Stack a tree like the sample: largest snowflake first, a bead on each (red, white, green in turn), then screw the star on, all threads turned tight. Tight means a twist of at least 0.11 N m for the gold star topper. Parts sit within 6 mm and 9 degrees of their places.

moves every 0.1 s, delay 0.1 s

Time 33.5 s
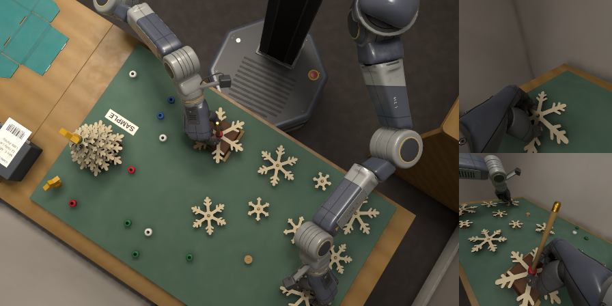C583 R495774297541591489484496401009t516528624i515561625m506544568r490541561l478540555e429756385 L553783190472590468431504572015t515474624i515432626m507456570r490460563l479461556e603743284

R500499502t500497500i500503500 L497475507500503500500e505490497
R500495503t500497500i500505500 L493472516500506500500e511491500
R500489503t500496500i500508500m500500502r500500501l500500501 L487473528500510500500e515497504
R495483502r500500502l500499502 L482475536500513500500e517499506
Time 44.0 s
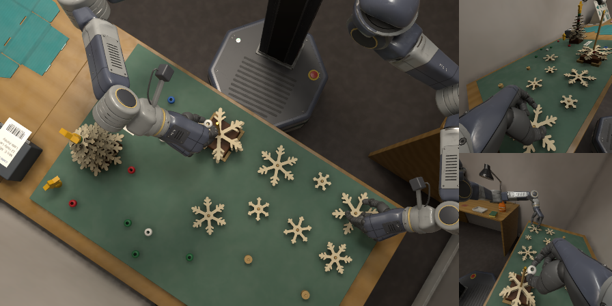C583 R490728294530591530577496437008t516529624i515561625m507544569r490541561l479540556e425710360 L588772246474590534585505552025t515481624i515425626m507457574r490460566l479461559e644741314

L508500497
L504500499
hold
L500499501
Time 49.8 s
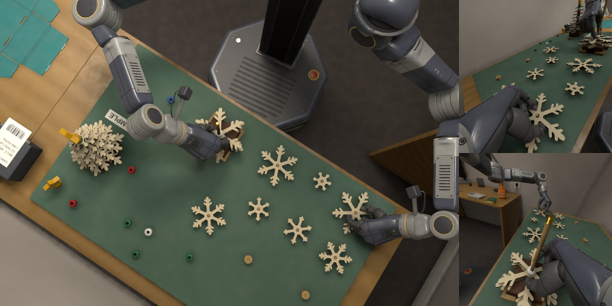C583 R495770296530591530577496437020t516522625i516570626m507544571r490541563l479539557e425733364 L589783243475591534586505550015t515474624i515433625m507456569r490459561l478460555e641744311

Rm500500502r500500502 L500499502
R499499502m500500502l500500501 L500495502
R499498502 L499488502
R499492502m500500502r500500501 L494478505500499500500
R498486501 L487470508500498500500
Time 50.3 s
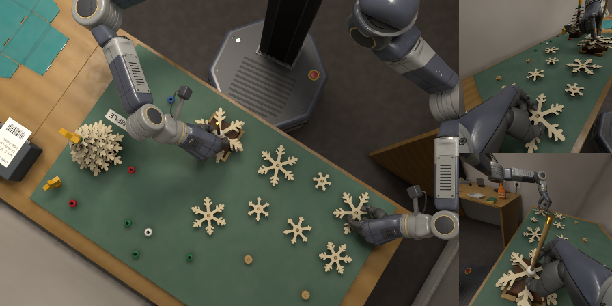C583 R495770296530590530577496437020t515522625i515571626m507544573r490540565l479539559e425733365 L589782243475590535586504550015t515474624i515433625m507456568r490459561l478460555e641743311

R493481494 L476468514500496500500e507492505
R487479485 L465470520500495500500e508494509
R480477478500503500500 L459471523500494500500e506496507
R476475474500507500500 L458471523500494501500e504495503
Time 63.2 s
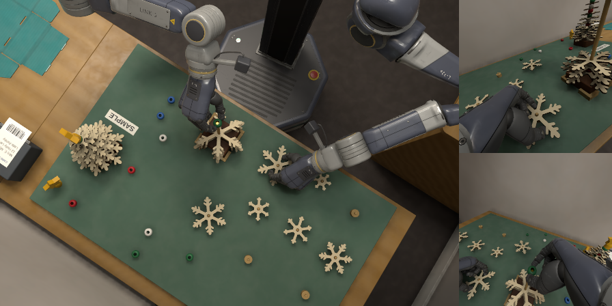C583 R495734297533591474445495417009t516529625i516560626m507544569r490541561l479540556e423704365 L537785277467591526568504573025t515481624i515425626m506457574r490460566l478461560e644718305

R500514501e499504502 L501495501e500495502
R499523501e498511501 L501494501e501495500
R500530501e498517501 Lt500496500i500505500e499497501
R500534502e498519501 L500498502t500495500
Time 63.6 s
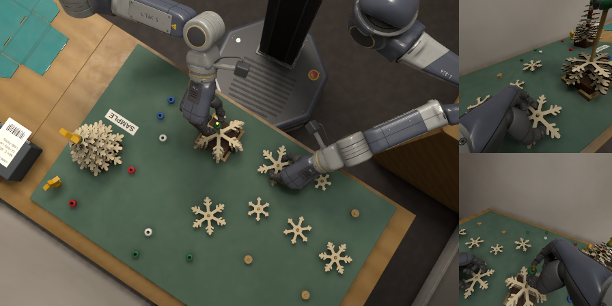C583 R495742297533591474445496417009t516529624i516560626m507544569r490541561l479540556e422706365 L537783277467591526568504573024t515480624i515426626m506457574r490460566l478461560e644716305

R500535501e498519501 Lt500495500i500506500
R500533501e499519501 Lt500495500i500506500e500500500
R500530502e500518501 L500500501t500496500i500506500
R500525502e499515502 Lt500496500i500502500
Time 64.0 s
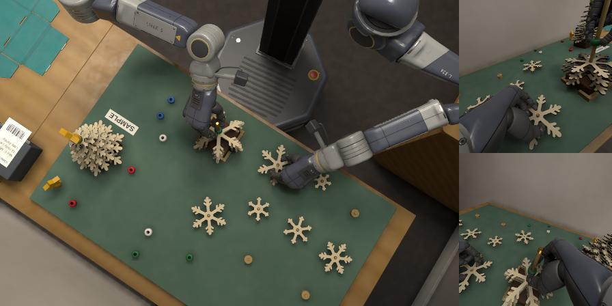C583 R495757297533591474445496416009t516529624i516560626m507544569r490541561l479540556e422714366 L537783277466591526568504573016t515474625i515431626m506457574r490460566l478461560e644716305

R500520501e500511501 L500501501t500498499i500505499
R500513501 Lt500496499i500507498m500500498r500499498l501500498
R500507501t501503500i501496499 L500501501t500495499i501508498m500500497r500500497
R500503501t500501500i500499500 L500501501m500500497r500500497l501500497
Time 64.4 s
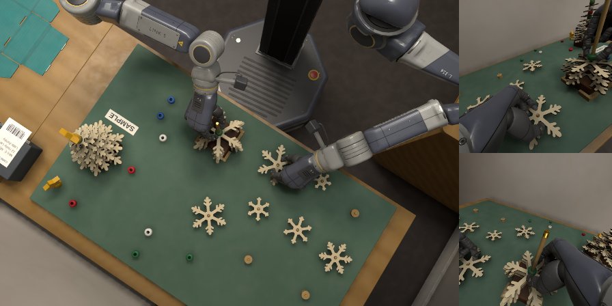C583 R495765297533591474445496416009t516529624i516560626m507544569r490541561l479540556e422720366 L537783277466591526568504573014t515473624i515433626m506457573r490460565l479461559e644716305

Rt500499500i500501500 Lm500500497r500500497
Rt500498500i500502500
Rt500497500i500503500 Lm500500498r500499498l500499499
Rt500496500i499505500
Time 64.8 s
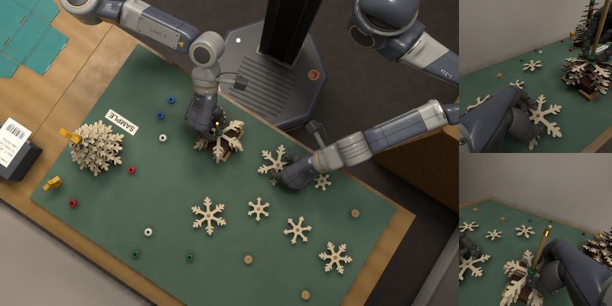C583 R495765297533591474445495417011t516527625i516562626m507544569r490541561l479540556e422720366 L537783277466591526568504573013t515473624i515433625m506457570r490460562l479461556e644716305

Ri499508500m500500502r500500502l500500502
Rt499499499m500499503r500499503l500499502
Ri500503499m500499504l500499503
Rt500501500m499499503r500500502l500500502
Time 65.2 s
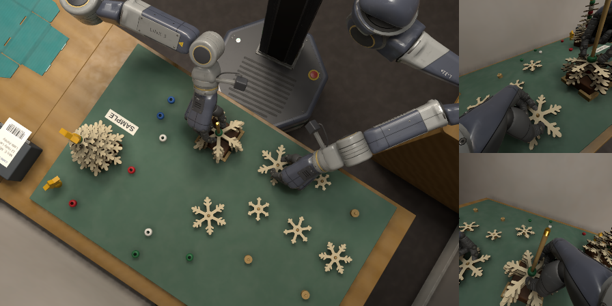C583 R495765297533591474445495417018t515524624i515569626m507544571r490540563l478539557e422720366 L537783277466591526568504573013t515473624i515433625m506457569r490459561l479460555e644716305

Rm499500502r500500502l501500502
R501500502r500500502 L500495501
R501498503m500500501 L500488502
R501493503m500500501 L497477502500502500500
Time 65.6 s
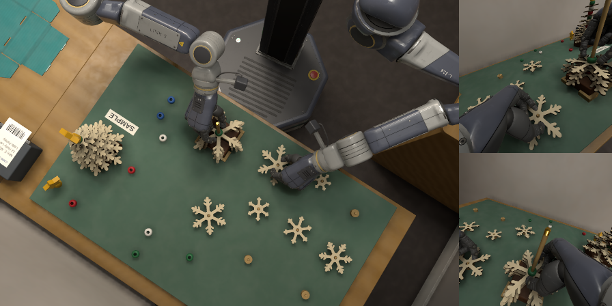C583 R495765297533591474445495417017t515524625i515569625m506543573r490540565l479539560e422720366 L537782277467591526568504573013t515473624i515433625m506457569r490459561l479460555e644716305

R499487503 L494467502500505500500
R492482506 L486459504500510500500
R483481510e490488523 L479454507500515500500e488492485
R471483514e485489541 L476452508500518500500e483494480
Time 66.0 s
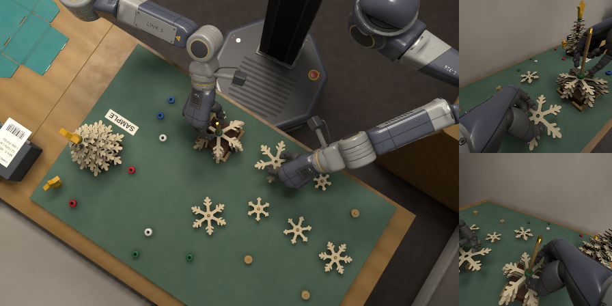C583 R493759299533591473445495417017t515524625i515569625m506543574r490540566l479539560e421718368 L533767278470591530576504565014t515473625i515433625m506457569r490459561l479460555e643711304

R461488516t500495500i500504501e484493556 L475453508500519501500e478495477
R457498511t500491500i500508501e489501558 L475453508500518501500e475493476
R457508504i500507500e494507551 L475454509500518500500e471493474
R462513499e498508539 L473460509500518500500e465493473
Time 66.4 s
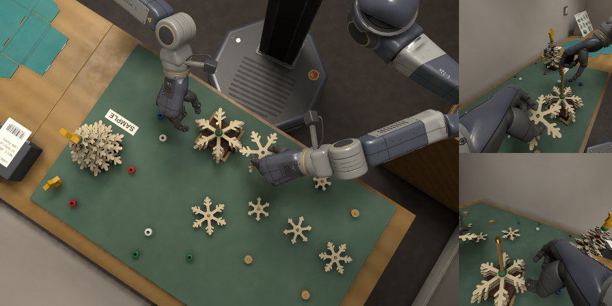C583 R476756304533591473445495417026t515519625i515575626m506543574r490540566l479539560e415715389 L523746282479591536591504542014t515473625i515433625m506457569r490459561l479460555e634707295

R468513498 L469467509501518501500e462493474
R475510498 L467474510500518501500
R481507499 L466480511500516500500
R488505500 L468487511500514500500
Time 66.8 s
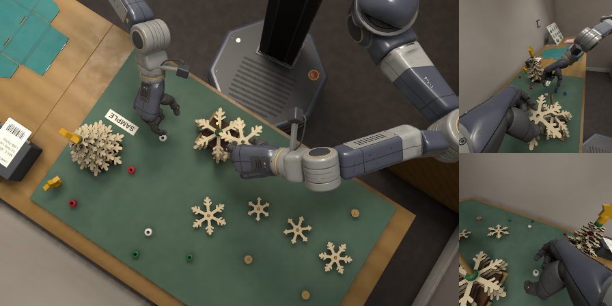C583 R463761303533591474445495416030t515516625i515577625m506543574r490540566l479539560e415718403 L509733286489591541599505515014t515473625i515433625m506457569r490459561l479460555e618704284

R493503501 L472492510500512500500e462498487
R497501501 L477497508500509500500e469498491
L481499507500507501500e476500494
L487500505500505501500
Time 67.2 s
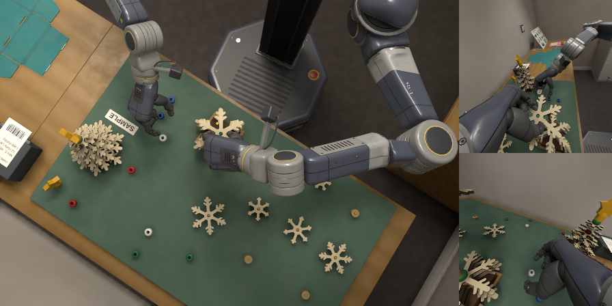C583 R460763303533591473445495416030t515516625i515577625m506543574r490540566l479539560e416719406 L497730290497590542600504498014t515473625i515433625m506457569r490459561l479460555e601703278

L493500503500503500500
L497500502
hold
hold
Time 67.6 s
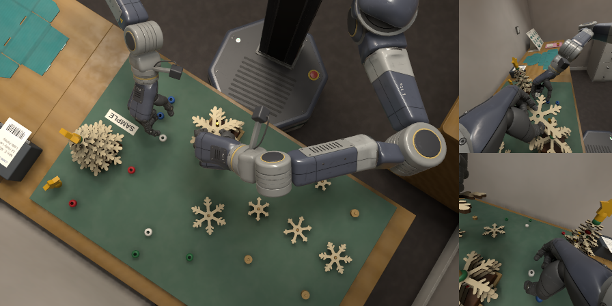C583 R460763303533591473445495417030t515516625i515577625m506543574r490540566l479539560e416719406 L494730291499590543600504494014t515473625i515433625m506457569r490459561l479460555e595703277

hold
Lt501495499i500505499l500500499
hold
R502499500 L502499500
hold
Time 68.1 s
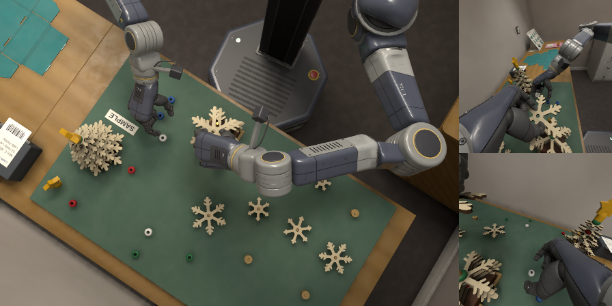C583 R460763303533591473445495417030t515516625i515577625m506543574r490540566l479539560e416719406 L494730291498590543600504494014t515473625i515433625m506457569r490459560l478460555e596703277

hold
R501500501
hold
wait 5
L502501504
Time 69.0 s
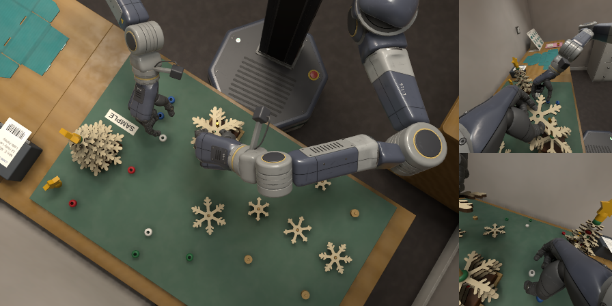C583 R460763303533591473445495417030t515516625i515577625m506543574r490540566l479539560e416719406 L494730291498590543600504494014t515473625i515433625m506457569r490459560l478460555e596703277

L504502508
L505503510500501500500
L505503511
L504504510
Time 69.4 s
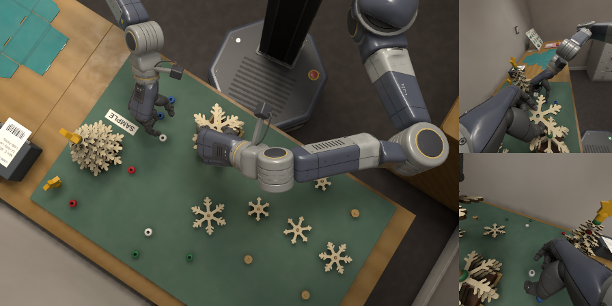C583 R460763303533591473445495417030t515516625i515577625m506543574r490540566l479539560e416719406 L495731293499590543600504494014t515473625i515433625m506457569r490459560l478460555e597704277

L503505507
L502505504
L501505503
L500505501
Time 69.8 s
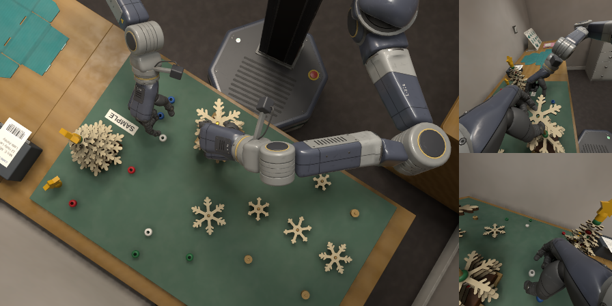C583 R460763303533591473445495417030t515516625i515577625m506543574r490540566l479539560e416719406 L496733296499590543600504493014t515473625i515433625m506457569r490459560l478460555e599705277

L500504501
L500503501
L500502501
L501502501
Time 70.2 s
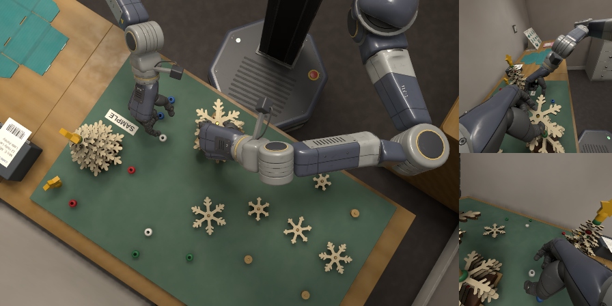C583 R460763303533591473445495417030t515516625i515577625m506543574r490540566l479539560e416719406 L496735297499590543600504493014t515473625i515433625m506457569r490459560l478460555e598706277

L501502501
Le499498500
hold
hold
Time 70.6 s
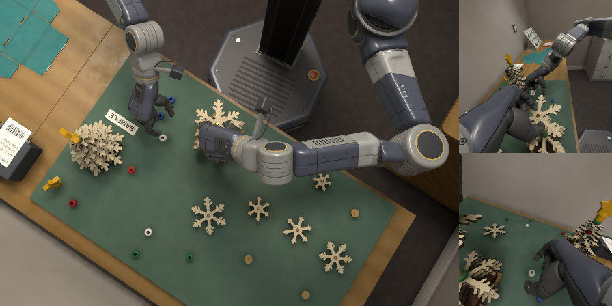C583 R460763303533591473445495417030t515516625i515577625m506543574r490540566l479539560e416719406 L496736297499590543600504493014t515473625i515433625m506457569r490459560l478460555e598706277

L502500500
R500499501 L502501500
R496499504 L501507501
R490499507 L501516501
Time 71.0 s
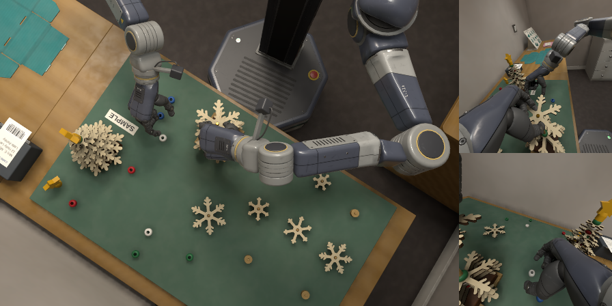C583 R460763303533591473445495417030t515516625i515577625m506543574r490540566l479539560e416719406 L496736296499590543600504493014t515473625i515433625m506457569r490459560l478460555e599706277

R483500512 L501527501e500515499
R479500515 L501535501e503516500
R480499514 L501538501
R485499511 L501536501
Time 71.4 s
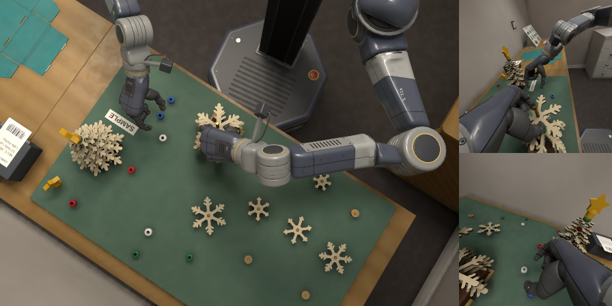C583 R453763308533591473445495417030t515516625i515577625m506543574r490540566l479539560e417718415 L496747297499590543600504493014t515473625i515433625m506457569r490459560l478460555e600711277

R490499507e503494511 L501530500
R494500504 L501524500
L501517500
L501510501t500496499e498503500
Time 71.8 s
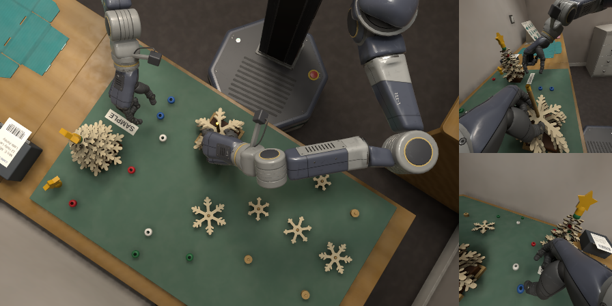C583 R448763311533591473445495417030t515516625i515577625m506543574r490540566l479539560e419716422 L496761297499590543600504493014t515473625i515433625m506457569r490459560l478460555e600720277

L501504501t500499500i500501500
Lt500501500i500499500
Lt500502500i500498500
R501499501 Lt500503500i500497500
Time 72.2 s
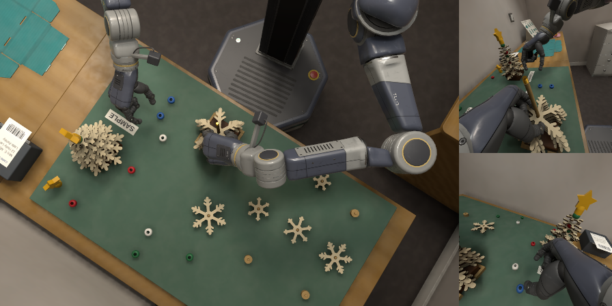C583 R448763311533591473445495417030t515516625i515577625m506543574r490540566l479539560e419716422 L496764297499590543600504493015t515474625i515432626m506457569r490459560l478460555e600721277

Lt500504500i500496500
Lt500507500i500493500m500500502r500500502l500500502
Lt500504500i500496500m500501503l501501503
Lm500500504
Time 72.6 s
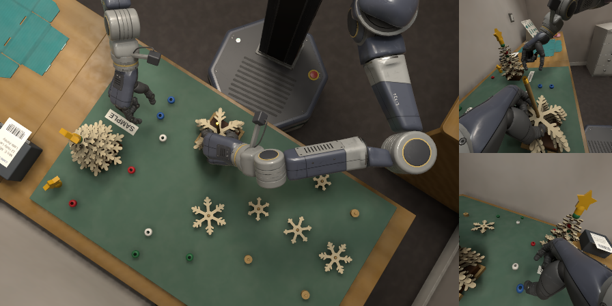C583 R448763311533591473445495417030t515516625i515577625m506543574r490540566l479539560e419716422 L496764297499590543600504493022t515479625i515428626m506457569r490459561l478460555e600721277

Lm500500503r500500502l501501502
Lm500499502r500500502l500500502
Lm500499502r500500502
L502499501r500500502
hold
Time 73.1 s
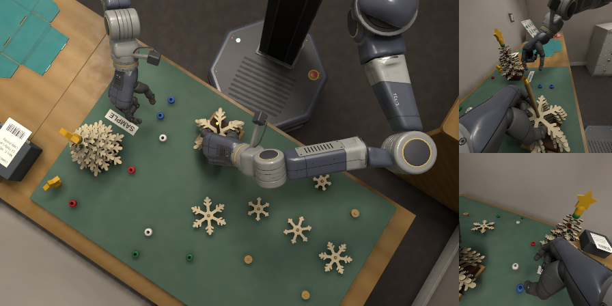C583 R448763311533591473445495417030t515516625i515577625m506543574r490540566l479539560e419716422 L496764297499590543600504493025t515481625i515425626m506456574r490459565l479461559e600721277

L502498500
L502493500
L501486499
L500482491
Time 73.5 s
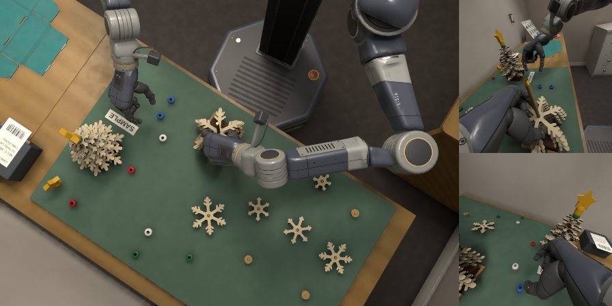C583 R448763311533591473445495417030t515516625i515577625m506543574r490540566l479539560e419716422 L497762296499590543600504493025t515481625i515425626m506456574r490459566l479461559e600720277

L499481481
L494483474500498500500e488492497
L486488472500496500500t500496500i500504500e482490496
L473499477500492500500t500495499i500505499m500500499r500500499
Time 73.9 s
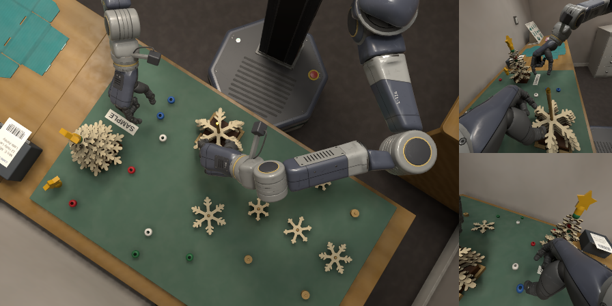C583 R448763311533591473445495417030t515516625i515577625m506543574r490540566l479539560e419716422 L494754287498590543600504495025t515481625i515425626m506456574r490459566l479461559e598717277

L462511486500487500500t500497500i500503500m500501500r500500501
L455517491499485500500
L452520493499484500500e464499499
L451520494499484501500m500499500e462498501
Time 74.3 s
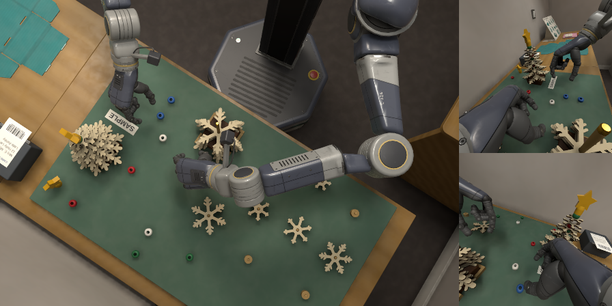C583 R448763311533591473445495417030t515516625i515577625m506543574r490540566l479539560e419716422 L476759281491590542599504514019t515477625i515429626m506457574r490459566l479461559e586716275

L452520494499484501500m500499500e460499503
L454519495500484501500
L457518495500485501500
L462516495499487501500
